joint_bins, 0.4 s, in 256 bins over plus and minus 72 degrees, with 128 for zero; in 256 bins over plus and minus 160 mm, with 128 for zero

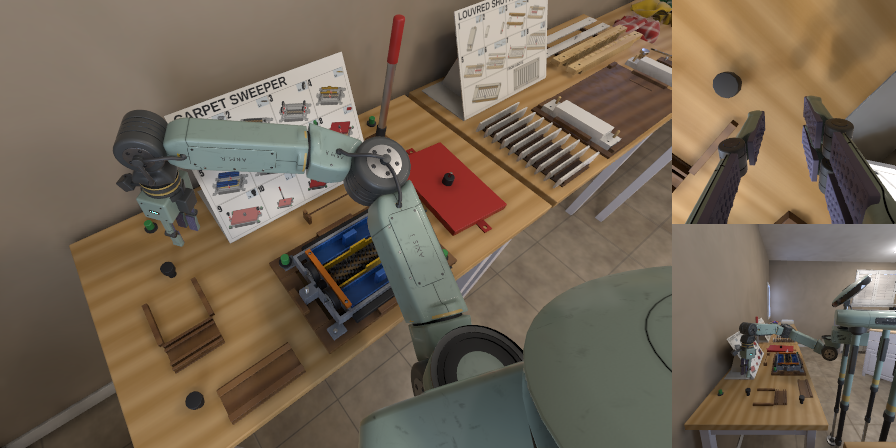R joints 1 111 -84 80 -72 93 20, 658 398 92, 4 10 -99, 88 -47 -1, 32. Torso joints 579. Base. Camera 192 209 694, 55 -17 -82, -26 -96 2

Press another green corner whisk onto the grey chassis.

101 124 118 81 119 125 121 69 128 128 128 128
